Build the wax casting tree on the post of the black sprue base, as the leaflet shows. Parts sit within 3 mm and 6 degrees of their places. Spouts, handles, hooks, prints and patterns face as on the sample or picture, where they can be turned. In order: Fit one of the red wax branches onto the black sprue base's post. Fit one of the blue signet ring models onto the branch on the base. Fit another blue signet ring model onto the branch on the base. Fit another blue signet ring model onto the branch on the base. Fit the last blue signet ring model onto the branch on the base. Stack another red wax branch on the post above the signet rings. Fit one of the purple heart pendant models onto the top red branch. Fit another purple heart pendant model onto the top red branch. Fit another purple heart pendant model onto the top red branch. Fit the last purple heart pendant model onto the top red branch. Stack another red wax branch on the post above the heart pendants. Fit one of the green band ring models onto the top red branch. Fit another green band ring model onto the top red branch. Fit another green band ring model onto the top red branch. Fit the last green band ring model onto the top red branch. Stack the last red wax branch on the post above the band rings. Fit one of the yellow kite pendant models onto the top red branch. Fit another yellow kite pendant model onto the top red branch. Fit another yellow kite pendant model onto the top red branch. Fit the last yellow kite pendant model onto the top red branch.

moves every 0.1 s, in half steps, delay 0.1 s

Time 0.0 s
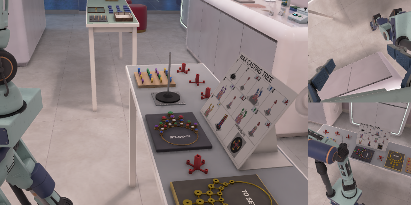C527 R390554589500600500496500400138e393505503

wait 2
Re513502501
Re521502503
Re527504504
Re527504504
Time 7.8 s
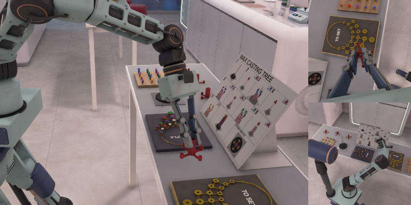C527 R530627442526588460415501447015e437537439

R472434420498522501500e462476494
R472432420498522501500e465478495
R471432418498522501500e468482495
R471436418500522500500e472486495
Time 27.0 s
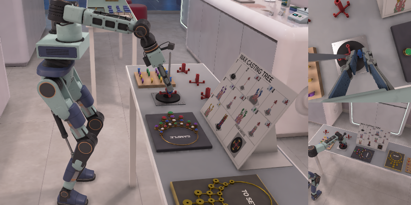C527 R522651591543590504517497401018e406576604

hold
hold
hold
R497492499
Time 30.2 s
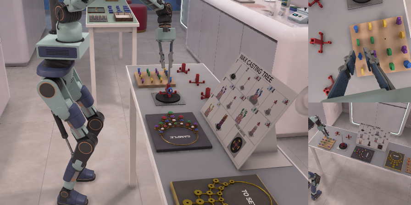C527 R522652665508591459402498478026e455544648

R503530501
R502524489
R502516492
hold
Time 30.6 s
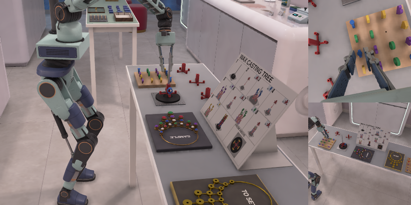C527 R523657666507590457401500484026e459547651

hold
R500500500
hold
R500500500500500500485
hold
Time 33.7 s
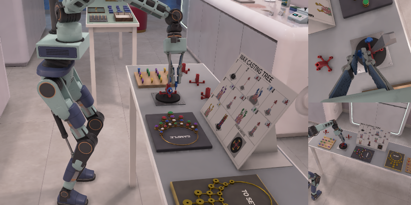C527 R530648602506590457401499484013e444552630

R501508502
R500508500
R500510500
R500512500
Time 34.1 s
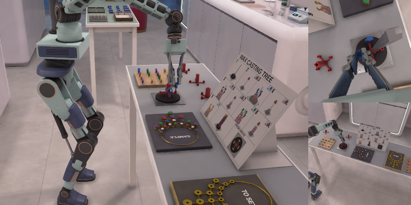C527 R530650602506590457401499484013e445553630

R500508500
hold
hold
hold
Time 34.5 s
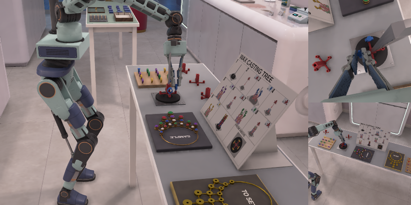C527 R531651602506590457401499484013e445554630

R500500500500500500505
hold
hold
hold
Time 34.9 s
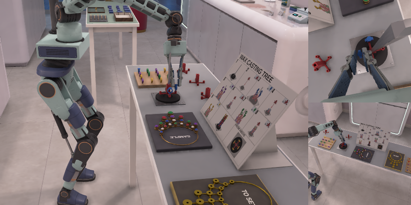C527 R531651602506590457401499484018e445554630

hold
hold
hold
hold
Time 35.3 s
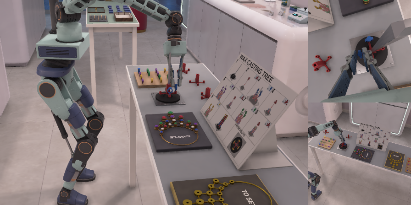C527 R531651602506590457401499484018e445554630

hold
hold
hold
R499492503
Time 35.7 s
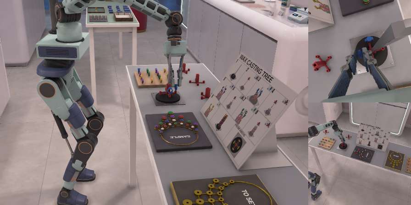C527 R531651602506590457401499484018e445554630

R498482508
R497470514
R496466522
R495482549e498482511
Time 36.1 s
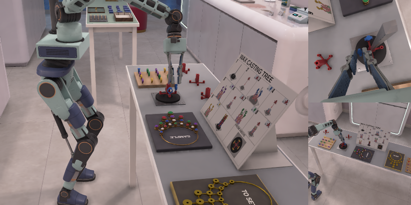C527 R530646605506590457401499484018e444550631

R492504578e506486516
R492514592e513486523
R490516596500500500508e518488527
R489518599e521492527
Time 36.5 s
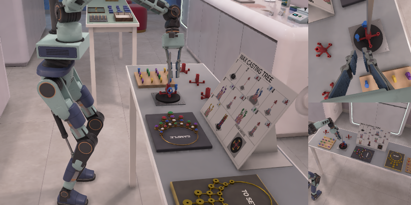C527 R529646619507590457401500484018e445547634

R490518596e523494528
R490524586e525500526
R492530570e523506520
R497532536e517514508
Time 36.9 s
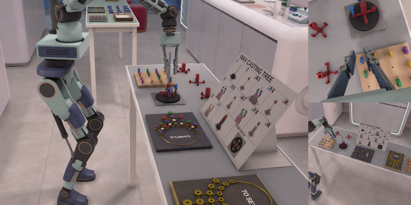C527 R526652641507590457401500484026e452546642

R501530502
R501526487
R502518492502500499500
hold
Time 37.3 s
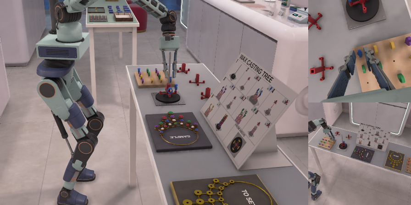C527 R526658643507590457401500484026e453549641

hold
hold
R500500500
hold
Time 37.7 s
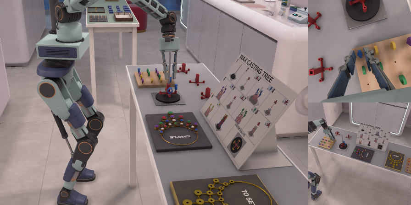C527 R527658642507590458401500484026e453549641

R500500500500500500485
hold
hold
hold
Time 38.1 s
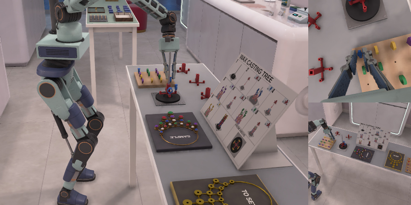C527 R527658642507590458401500484013e453549641

hold
R500484500
R500460500
R492446481
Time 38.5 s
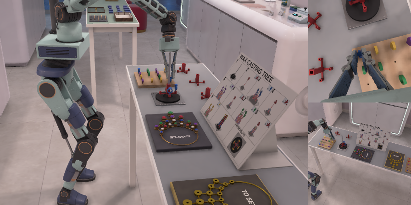C527 R527656642507590458401500484013e452547641

R482446452e458470480
R474458426e448476470
R471468414e447480468
R467482411e450486469
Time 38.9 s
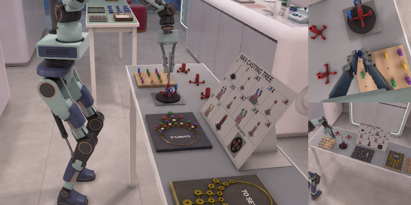C527 R522645631507590458401500484013e442541636

R466494410e453492469
R467502409e455500470
R471506406e459504472
R480512420e472512473
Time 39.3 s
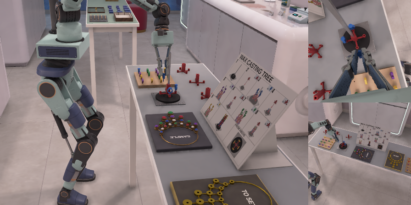C527 R516644614507590458401500484013e434540631

R491520436
R498520461
R499514484
hold
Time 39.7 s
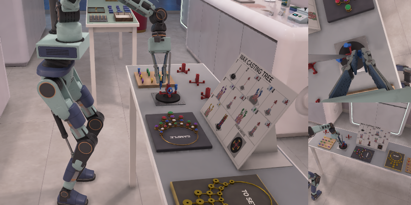C527 R513647600507590458401500484013e430543626

hold
hold
R500502500499498498500
R500506500501498497500
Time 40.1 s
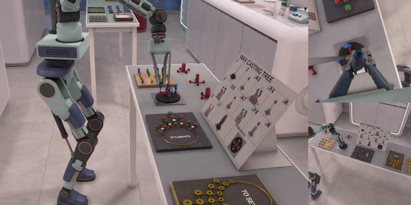C527 R513648599507590457401500484013e430543626

R500508500
R500508500
R500510500
R500512500
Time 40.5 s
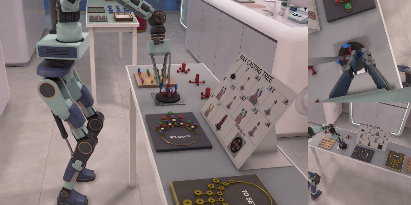C527 R513649599509590458401501483013e430544626

hold
hold
hold
R500500500500500500505
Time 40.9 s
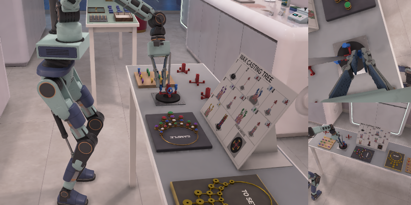C527 R513651599509590458401501483013e431545626

hold
hold
hold
hold
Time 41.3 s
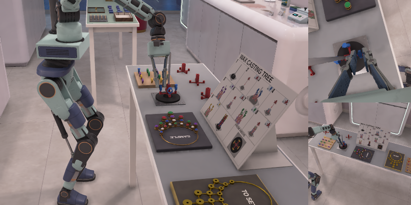C527 R513651599509590458401501483018e431545626

hold
hold
hold
hold
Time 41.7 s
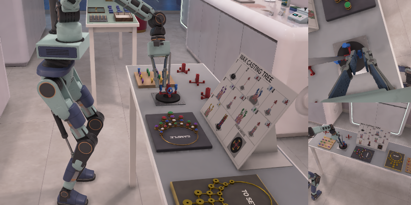C527 R513651599509590458401501483018e431545626

hold
hold
hold
hold
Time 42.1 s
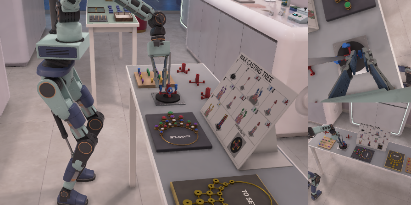C527 R513651599509590458401501483018e431545626

R499492503
R498482508
R497470514
R494466523e490480509
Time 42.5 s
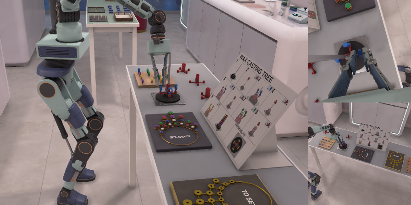C527 R513647601509590458401502483018e430542627

R485474549e488474515
R472490577e494468523
R466506593e499470527
R464512597501500502508e505476528
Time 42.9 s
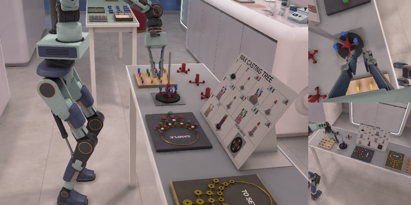C527 R509644613509590458401502483018e428537630

R462514598e509478528
R464512597e512480528
R462510598e516482530
R463508599499500503500e518484531
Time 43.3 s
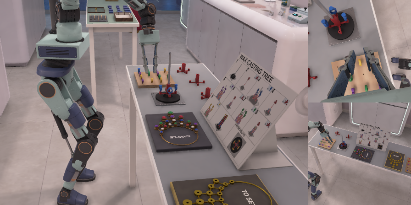C527 R501647634509590458401502483026e429532636

R464508597e523488530
R463510599e527490533
R464510597e530494533
R464514597e535500534
